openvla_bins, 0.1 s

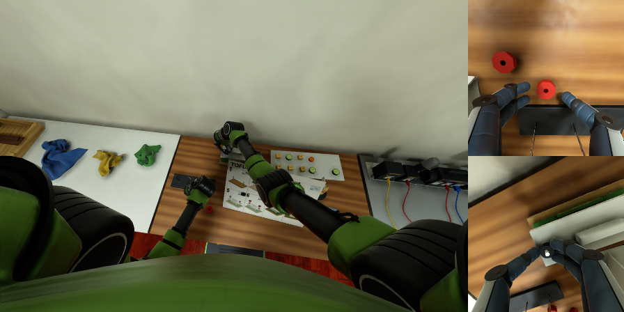R -58 -35 1001, 3 49 87, 89 38 -25, 15, tips 0 -17 145, 12 15 146, -12 15 146. L -188 217 919, 0 48 88, -97 -21 12, 48, tips 0 33 145, 12 -32 146, -12 -32 146. Base. Camera 956, 0 -48 -88

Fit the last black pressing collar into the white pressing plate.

129 125 124 130 128 127 41 128 127 128 128 129 128 128 129 128 128 130 132 128 128 128 81 128 128 128 128 128 128 128 128 128 128 128 128
